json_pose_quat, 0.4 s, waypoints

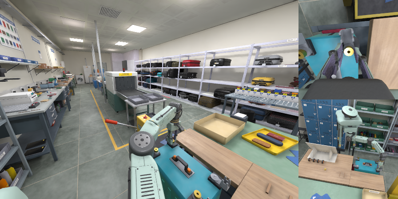R 816 293 51, 0 0 -100, 91 -42 0, 32. Base. Head 37 17. Camera 230 57 536, 76 58 -29, 61 -80 0
{"arm": {"position": [0.816, 0.293, 0.051], "rotation": [0.001, -0.844, -0.536, 0.002], "gripper": 0.032}, "base": [0.000, 0.000, 0.000], "head": [0.650, 0.293]}

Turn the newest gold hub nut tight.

{"arm": {"position": [0.817, 0.292, 0.052], "rotation": [0.001, -0.523, -0.852, 0.002]}}
